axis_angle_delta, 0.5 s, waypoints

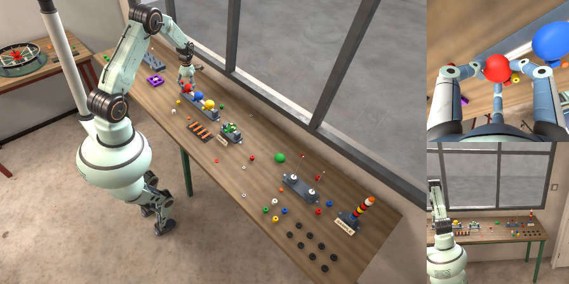R 499 180 89, 1 1 -100, -87 -49 -1, 48, tips 0 -33 146, 27 16 146, -27 16 147. Base. Camera -192 -851 1021, 42 49 -76, 76 -65 0

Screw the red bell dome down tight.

position: -0.1 0.0 0.6; rotation: -0.01 -0.01 1.00 6.5; gripper: 4.2; thumb: 0.0 0.1 -0.1; index: -0.1 0.0 -0.1; middle: 0.1 0.0 -0.1
base: 0.0 0.0 0.0
